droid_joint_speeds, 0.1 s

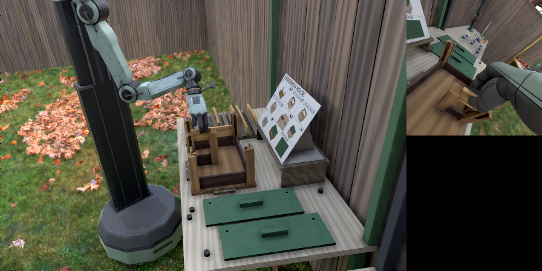R joints -42 8 101 -38 -95 66, 522 239 203, 4 -2 -100, 85 -52 4, 6, tips 19 43 148, 31 68 150, 8 68 149, -13 51 67. Torso joints 795. Base. Camera 1602 -486 897, -72 48 -49, 60 80 -9

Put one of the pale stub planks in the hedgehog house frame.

[0.00, -0.06, -0.41, 0.01, 0.37, 0.29, 1.00, 0.000, 0.000, 0.000, 0.000, 0.000, 0.000, 0.000, 0.000, 0.000, 0.000, 0.000, 0.000, 0.000, 0.000, 0.000, 0.00]
